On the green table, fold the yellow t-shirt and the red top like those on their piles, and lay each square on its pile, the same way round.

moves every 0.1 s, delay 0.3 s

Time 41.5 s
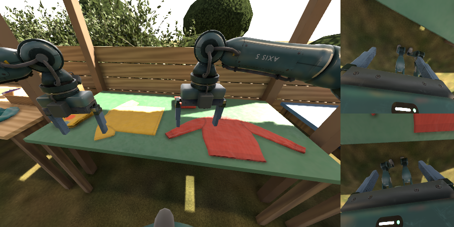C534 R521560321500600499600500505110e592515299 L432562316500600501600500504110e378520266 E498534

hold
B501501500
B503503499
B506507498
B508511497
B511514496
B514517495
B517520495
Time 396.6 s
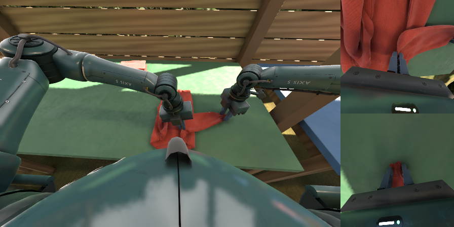C551 R563608330500600501522501402022e616527283 L512603313529596498596471495003e424532314 E503552

R500502500500500500497
hold
hold
hold
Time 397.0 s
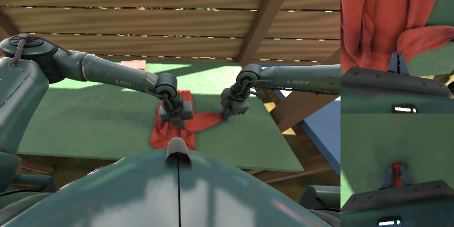C551 R563608330500600500522500402016e616527283 L512603313529596498596471495003e424532314 E503552

R500502500500500500496
hold
hold
hold
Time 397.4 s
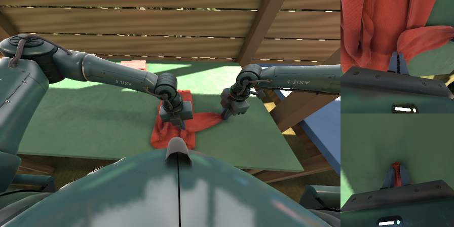C551 R562608330500600501522501402012e616527283 L512603313529596498596471495003e424532314 E503552

R500502499499500500497
hold
R500502500500500500500
R500502500500500500497
hold
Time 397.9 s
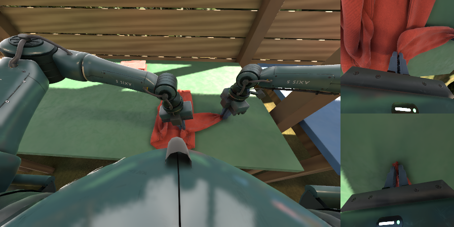C551 R562608330500600500522500402009e616527283 L512603313529596498596471495003e424532314 E503552

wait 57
R500496500500500499500
R500490501500499499500
R499487502500498499500
R499487502500498499500
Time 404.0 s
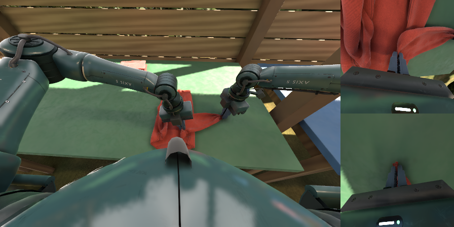C551 R562608330500600500522500402005e616527284 L512603313529596498596471495003e424532314 E503552

R499488503500498498500
R498490504500497498500
R497492505500496499500
R496492507500494500500
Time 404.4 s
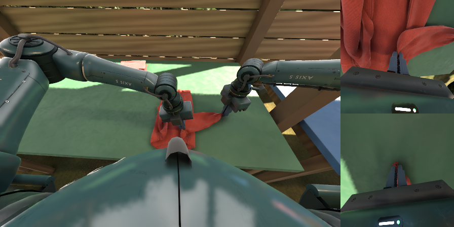C551 R562602331502600500525500403005e615524284 L512603313529596498596471495003e424532314 E503552

R495492509500493500500
R495493511500493500500
R493493512500492500500
R492494513500491500500
